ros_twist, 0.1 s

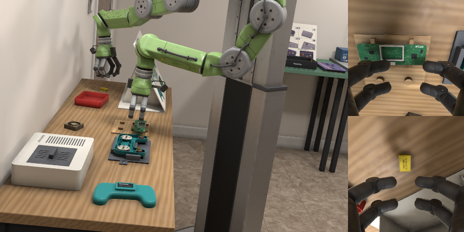R 135 -614 863, -7 20 -98, -94 -34 0, 24, tips 18 -20 131, 18 20 130, -18 20 130, -18 -20 131. L 299 -117 852, 6 -4 -100, 59 81 1, 43, tips 18 30 131, 18 -30 130, -18 -29 130, -18 29 130. Base. Camera 1200 1224 1380, -59 -75 -30, -80 59 11

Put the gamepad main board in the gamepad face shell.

right_twist: {linear: {x: 0.000, y: 0.000, z: 0.000}, angular: {x: 0.00, y: 0.00, z: 0.00}}
right_gripper: {position: 0.024}
right_thumb: {thumb_x: 0.000, thumb_y: 0.000, thumb_z: 0.000}
right_index: {index_x: 0.000, index_y: 0.000, index_z: 0.000}
right_middle: {middle_x: 0.000, middle_y: 0.000, middle_z: 0.000}
right_ring: {ring_x: 0.000, ring_y: 0.000, ring_z: 0.000}
left_twist: {linear: {x: -0.032, y: -0.047, z: -0.003}, angular: {x: 0.00, y: 0.00, z: 0.00}}
left_gripper: {position: 0.044}
left_thumb: {thumb_x: 0.000, thumb_y: 0.000, thumb_z: 0.000}
left_index: {index_x: 0.000, index_y: 0.000, index_z: 0.000}
left_middle: {middle_x: 0.000, middle_y: 0.000, middle_z: 0.000}
left_ring: {ring_x: 0.000, ring_y: 0.000, ring_z: 0.000}
cmd_vel: {linear: {x: 0.000, y: 0.000}, angular: {z: 0.00}}
